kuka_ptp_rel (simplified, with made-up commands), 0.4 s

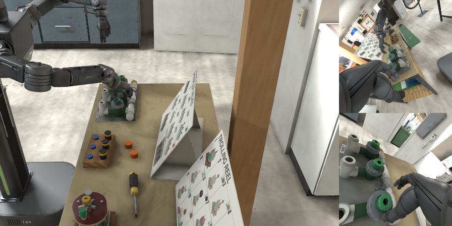R joints 96 45 -112 94 90 -36 4, 574 -142 88, 0 0 -100, 70 71 0, 69, tips 12 -2 104, 20 79 106, 5 80 105, -8 34 55, -18 33 50. L joints 117 77 -113 109 124 -65 -50, 443 281 203, 1 0 -100, -26 97 0, 31, tips 13 -17 105, 20 -61 105, 6 -61 105, -9 -34 55, -18 -32 50. Torso joints 737. Base. Camera 745 -1588 995, 3 82 -56, 100 -3 1

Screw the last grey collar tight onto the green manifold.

R: PTP_REL {A1 -0.11, A2 -0.42, A3 0.03, A4 -0.19, A5 -0.22, A6 0.05, A7 0.39}
R: GRIP(68.6)
